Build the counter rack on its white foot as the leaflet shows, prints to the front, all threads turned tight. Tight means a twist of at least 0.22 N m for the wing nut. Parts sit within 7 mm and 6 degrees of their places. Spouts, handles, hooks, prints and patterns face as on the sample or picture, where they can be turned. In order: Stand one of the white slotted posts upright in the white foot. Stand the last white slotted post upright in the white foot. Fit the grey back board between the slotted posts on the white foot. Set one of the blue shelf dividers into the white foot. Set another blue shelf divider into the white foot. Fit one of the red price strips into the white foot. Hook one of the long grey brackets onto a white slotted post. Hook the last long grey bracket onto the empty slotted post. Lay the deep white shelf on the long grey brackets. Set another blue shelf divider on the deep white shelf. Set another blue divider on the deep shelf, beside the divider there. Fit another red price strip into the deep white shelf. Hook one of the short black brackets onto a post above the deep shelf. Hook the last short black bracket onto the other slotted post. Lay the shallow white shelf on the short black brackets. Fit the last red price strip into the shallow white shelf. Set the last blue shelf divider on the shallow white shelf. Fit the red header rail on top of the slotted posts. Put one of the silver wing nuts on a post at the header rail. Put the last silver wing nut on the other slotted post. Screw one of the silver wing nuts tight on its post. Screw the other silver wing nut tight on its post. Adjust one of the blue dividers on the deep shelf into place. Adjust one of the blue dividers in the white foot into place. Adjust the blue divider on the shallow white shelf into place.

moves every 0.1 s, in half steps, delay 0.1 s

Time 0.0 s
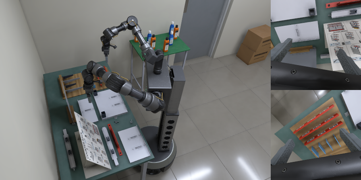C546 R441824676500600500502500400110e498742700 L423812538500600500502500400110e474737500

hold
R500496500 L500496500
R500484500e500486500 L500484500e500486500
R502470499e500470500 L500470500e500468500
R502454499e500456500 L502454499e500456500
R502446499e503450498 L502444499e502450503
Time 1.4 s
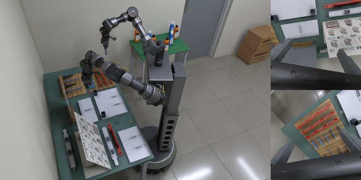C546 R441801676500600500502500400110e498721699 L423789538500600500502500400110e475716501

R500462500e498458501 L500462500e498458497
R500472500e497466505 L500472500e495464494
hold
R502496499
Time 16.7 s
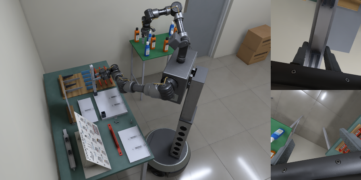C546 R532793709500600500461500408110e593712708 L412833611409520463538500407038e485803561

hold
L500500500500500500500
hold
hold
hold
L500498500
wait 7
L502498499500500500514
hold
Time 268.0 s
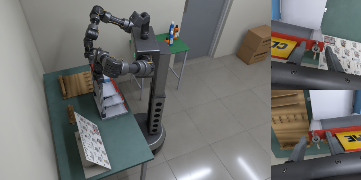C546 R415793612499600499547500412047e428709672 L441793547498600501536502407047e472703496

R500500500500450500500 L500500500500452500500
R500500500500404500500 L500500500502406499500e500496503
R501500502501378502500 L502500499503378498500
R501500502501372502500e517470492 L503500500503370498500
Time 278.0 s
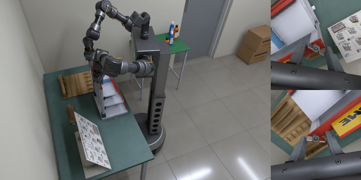C546 R415793612500600500502500400046e444690662 L441793548500600500474500403047e471703498

R500500500500482500500
L498500501
L498500501500500500500
hold
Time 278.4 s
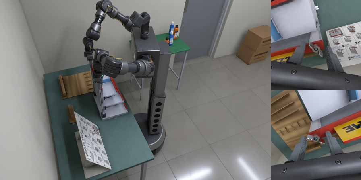C546 R415793612500600500517500401046e445689661 L441793548499600499488499401047e471703497

hold
R501500502
R501500502498500501460 L500500500500500500460
R501500502498500501460 L500500500500500500460
R500500500498500501460 L500500500500500500460
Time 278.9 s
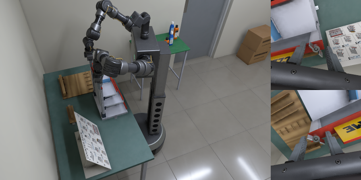C546 R415793612500600499517499401046e445689661 L441793548499600499488499401047e471703498

R500500500500502500460 L500498500500500500460
R500500500500502500470 L500498500500500500470
hold
R500500500500508500500 L500500500500508500500
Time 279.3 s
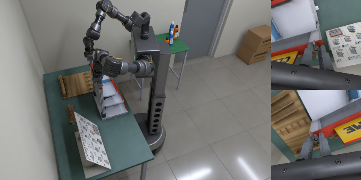C546 R415793613500600499516499401016e445689661 L441793548500600500488500401016e471703497

R500500500500548500500 L500500500500550500500e503496500
R500500500500594500500 L500500500500596500500
R498500501500622500500 L500500500500622500500
R498500501499628498500 L500500500500628500500e501498502
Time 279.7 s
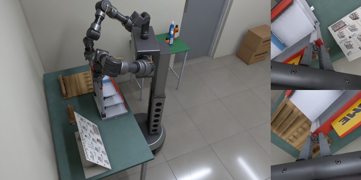C546 R415793612499600500475500403016e443690663 L441793547500600500449499414016e471703498

R500500500499630498500 L501500502500632500500
R500500500500630500500 L501500502500632500500
R501500502500628500500 L501500502500630500500e501498504
R501500502498630501500 L501500502500630500500
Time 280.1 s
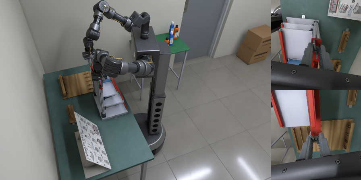C546 R415793612500600500409500459016e438694666 L441793547499600500401499487016e471703497

R501500502498630501500 L501500502500628500500
R501500502499630498500 L501500502500628500500
R501500502499630498500 L502500503500630500500e500498503
R503500500499630498500 L504500502500632500500
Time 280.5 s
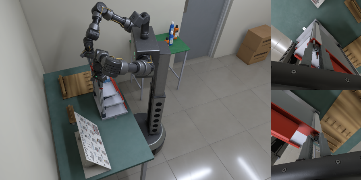C546 R414793612499600500411500545016e434699669 L441793547500600500427500568016e471703497

R503500500500628500500e487520505 L504500502500630500500
R503500500500628500500 L503500500500630500500
R503500500499628498500 L503500500500630500500e501498502
R503500500499630498500 L503500500500630500500
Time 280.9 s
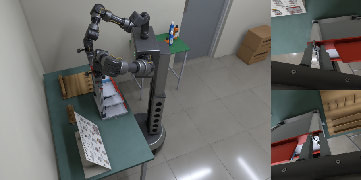C546 R414793613499600500489500599016e430705671 L441793548500600500519500598016e471702498

R503500500499630498500e494508502 L503500500500630500500
R503500500500630500500e499502498 L503500500500630500500
R504500499500628500500e503494498 L503500500500628500500
R504500499500628500500e500500500 L503500500500630500500
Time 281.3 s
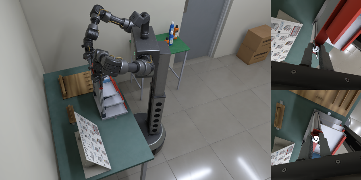C546 R414793613499600500562501578016e429707671 L441793548499600500582501557016e471702498

R502500499499630498500e500500500 L502500499500632500500
R502500499499630498500e500502500 L502500499500630500500
R502500499499630498500e500500500 L502500499499628498500
R502500499500628500500e500500500 L500500500499630498500
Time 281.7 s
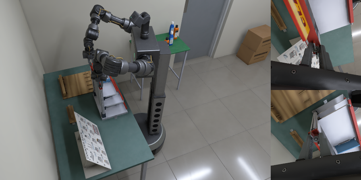C546 R415793613499600500600501501016e429707671 L441793548499600500596501471016e471702498

R500500500499628498500 L500500500500630500500
R500500500499622498531e495508504 L500500500500622500531e501498502
R500500500499580498500 L500500500500580500500
R500500500500534500500
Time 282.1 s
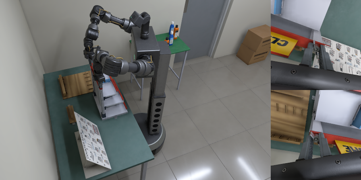C546 R415794612499600500568500426016e428708671 L441793548500600500542500409016e471702498

L500500500500506500500
hold
hold
R501500502500492500500 L500500500500492500500
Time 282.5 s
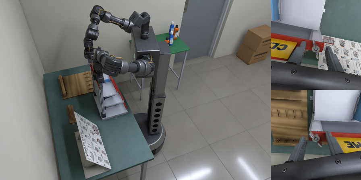C546 R415794612499600500562500422047e428708671 L441794547500600500536500407047e471702498

R501500502500450500500 L501500502500450500500
R501500502500404500500e512480496 L501500502500404500500
R500500500500378500500 L500500500500378500500e501498502
R500498500501370502500 L500498500500370500500
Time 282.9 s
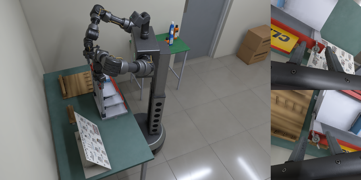C546 R415794613500600499589500454047e429706671 L441794548500600500571500429047e471702498

R500498500501370502500 L500498500501370502500
R500498500501372502500e518472491 L500500500501370502500e502500499
R500500500500370500500 L500500500500370500500
R502500499500368500500 L500500500500370500500
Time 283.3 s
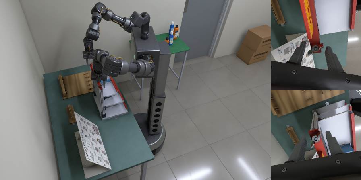C546 R415794612499600500587501550047e433700669 L441793547500600500598500522047e471702498

R500500500501370502500e521474488 L501500502500370500500e500500500
R500500500501372502500 L501500502501370502500
R501498502501370502500 L500498500501370502500
R501500502500370500500e520476487 L502500499500370500500e500500500
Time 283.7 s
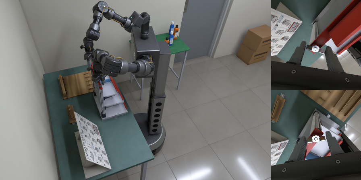C546 R415794612499600500526500597047e436696667 L441793548499600500554500584047e471702498

R500500500500372500500 L500500500500372500500
R500500500500370500500 L500500500500370500500
R500500500501370502500e509492493 L501500502500370500500e502500499
R498498501501372502500e498502501 L500500500500372500500
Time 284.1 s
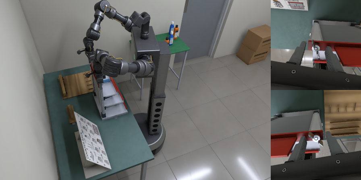C546 R415794612500600499441500581047e440692664 L441794547500600500468500595047e471703498

R500498500500372500500 L500498500500372500500
R500500503500370500500e498500501 L498498501501370502500e500500500
R501500502501370502500e498500501 L501500502501370502500
R502500499501370502500e498502501 L501500502500370500500
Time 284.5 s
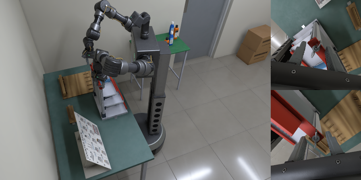C546 R415794613500600500400500505047e441692664 L441793548499600500406499535047e471703498

R500500500501370502500e498502501 L500500500502370499500
R498500501500370500500 L500500500500368500500
R498500501502370499500e500500500 L500500500500370500500e500500500
R500500500501370502500 L500500500500370500500
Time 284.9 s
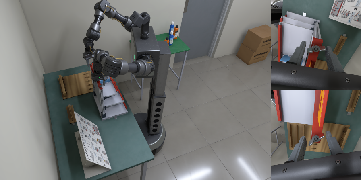C546 R415794613499600499433499426047e441692664 L441793548500600500414499449047e471703498

R502500499501370502500 L500500500501370502500
R501498502501380502500 L501500502501380502500e502500499
R503498500502420499500 L503500500500420500500
R500498500500466500500 L502498499500466500500
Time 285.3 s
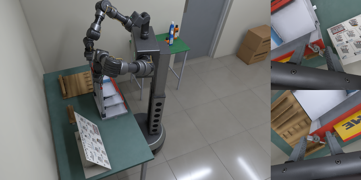C546 R415794613499600500511500401047e443690663 L441794548499600500480499402047e471703497

R500500500500492500500 L500498500500492500500
hold
hold
R498500501
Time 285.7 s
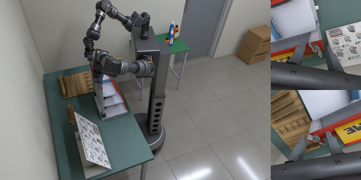C546 R415794612499600500519500402047e444689662 L441793548499600500488499401047e471703498

R500502500502502499460 L500502500502500499460
R500502500502502499460 L498502501502500499460
R500500500500500500460 L498500501500500500460
R498500501500500500468 L500500500500500500460
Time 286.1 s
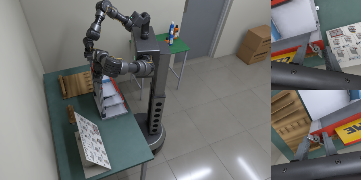C546 R415794612500600500518500402018e444690661 L441794548500600500488500401026e471703497

hold
hold
R500500500500508500500 L501500502500510500500
R500500500500550500500 L501500502500550500500
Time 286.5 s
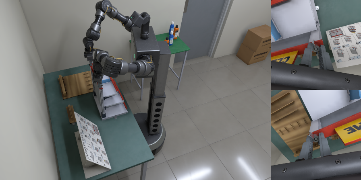C546 R415794612500600500518500402017e444690662 L441794548500600500488500401016e471703497

R500500500500596500500 L500500500500596500500e501498502
R500500500500624500500 L500500500500624500500
R501500502500628500500 L501500502500628500500
R501500502500630500500 L501500502500630500500e498498501
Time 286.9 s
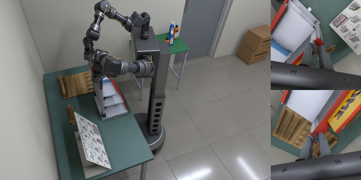C546 R415794612500600500455500411017e441692664 L441794548500600500431500428016e471703497

R500500500500630500500 L500500500500630500500
R500500500498630501500 L500500500500630500500
R500500500498628501500 L500500500500630500500e501498502
R500500500500630500500 L500500500500630500500
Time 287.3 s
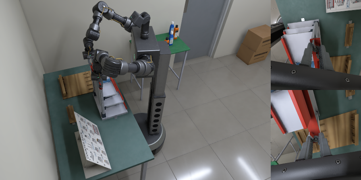C546 R415794613500600500402500479016e436697667 L441794548500600500400500509016e471703497

R500500500500630500500e485520509 L500500500498628501500
R500500500500630500500 L500500500501628502500
R500500500500630500500 L501500502501630502500e503496500
R500500500500630500500 L500500500500632500500
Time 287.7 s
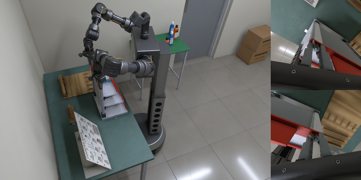C546 R415794613500600500422500563016e432701669 L441794548500600500443500582016e471703498

R500500500498630501500 L500500500500632500500
R500500500498630501500 L501500502500630500500e501500502
R500500500500630500500e494510502 L501500502500630500500
R502500499500632500500e499502498 L500500500500632500500
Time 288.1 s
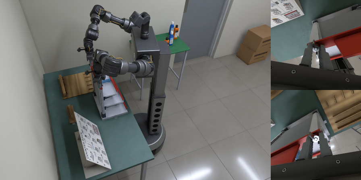C546 R414794613500600500499500600016e429707671 L441794548500600500529500596016e471703498

R503500500500632500500e503494498 L500500500500632500500
R501500502500628500500e502498499 L501500502500628500500
R500500500500628500500e498502501 L501500502500628500500
R500500500500628500500e500502500 L500500500500628500500
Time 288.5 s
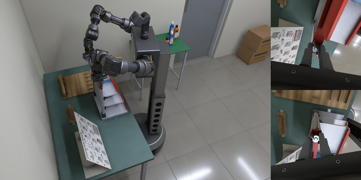C546 R415794612500600500584500554016e429707671 L441794548500600500596500527016e471702498

R500500500500632500500e500502500 L500500500500632500500
R501500502498630501500e501498502 L501500502500630500500
R500500500498630501500 L501500502500630500500
R500500500500630500500e500498500 L500500500500630500500
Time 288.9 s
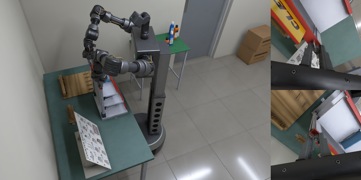C546 R415794612499600500598501479016e429707671 L441794548499600500587500451016e471702498

R500500500500622500530 L500500500500622500531
R501500502500580500500e500500500 L501500502500580500500
hold
hold
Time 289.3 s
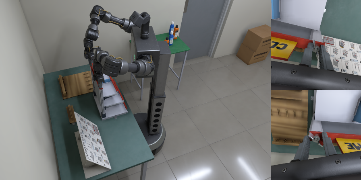C546 R415794613500600500562501422037e428708671 L441794548499600500537500407024e471702498

R500500500500500500500 L500498500
hold
R502500499500492500500 L500500500500492500500
R502500499500452500500 L500500500500452500500e501496504
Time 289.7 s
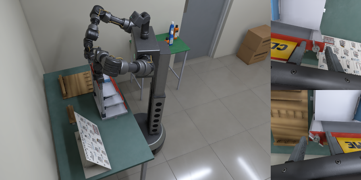C546 R415794613500600500562501421046e428708671 L441794548499600500536500407047e471702498

R500500500500406500500 L500500500502408499500
R500498503500380500500 L500498500502380499500e501498502
R501498502500374500500 L501500502500374500500
R500500500500372500500e518472491 L501500502500372500500
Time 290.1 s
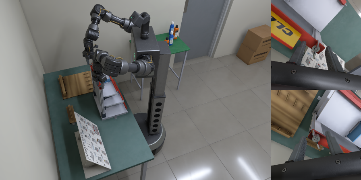C546 R415794613500600500596500473046e430705670 L441794548500600500584500446047e471702498

R500500500500372500500 L500500500500372500500
R500498500500374500500 L500500500500374500500e502498499
R502500499501374502500 L500500500500374500500
R500500500501374502500e522474486 L500500500500374500500
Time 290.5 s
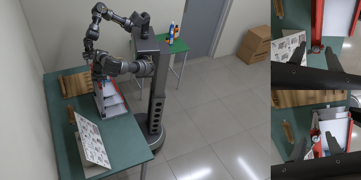C546 R415794612500600500583500556046e433700669 L441794548500600500596500530047e471702498

R501500502500374500500 L500500500500372500500
R500498500502374499500 L500498500500374500500e502498499
R500500500500374500500 L500498500500374500500
R500498500500372500500 L500500500500372500500e501496502
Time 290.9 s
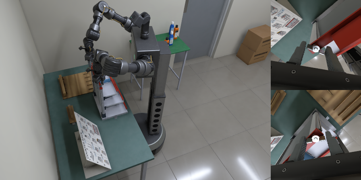C546 R415794612500600500510500599046e437696666 L441794548500600500539500592047e471703498

R501500502500380500500 L501500502500380500500
R500500500500422500500 L501500502500422500500
R500500500500466500500 L501500502500466500500
L500500500
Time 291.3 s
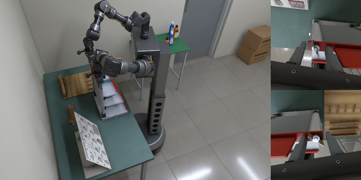C546 R415794612500600500445500584046e441692664 L441794548500600500472500596047e471703498

hold
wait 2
R500498500498502501460 L500498500500500500460
R500498500498502501460 L500498500500500500460
R500498500500500500460 L500500500498500501460
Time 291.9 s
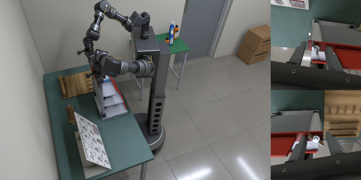C546 R415794612500600500445500584046e441692664 L441794548500600500472500596047e471703498

R500500500500500500462 L500500500498500501463
hold
hold
R500500500500506500500 L500500500500508500500
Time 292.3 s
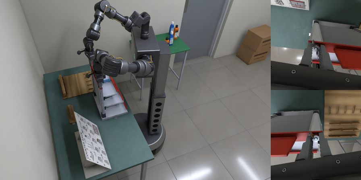C546 R415794612499600500446500584016e441692664 L441794548499600499472500596017e471703498

R500500500500542500500 L500500500500540500500
R500500500500582500500 L500500500500576500500e503498500
R500500500500606500500 L500500500500598500500
R500500500497612500500 L500500500500604500500
